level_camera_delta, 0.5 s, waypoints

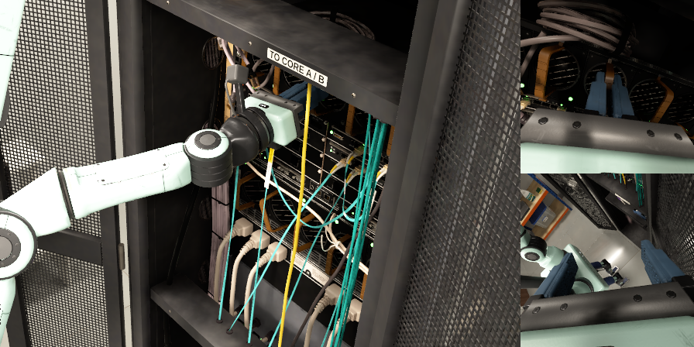R 126 681 486, -27 67 69, 96 26 12, 94. L 118 496 1029, 70 -20 68, 67 -15 -73, 11. Camera 828, 3 54 84, 100 -6 0

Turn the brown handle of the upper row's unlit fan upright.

R501500500 L503499498518501516489
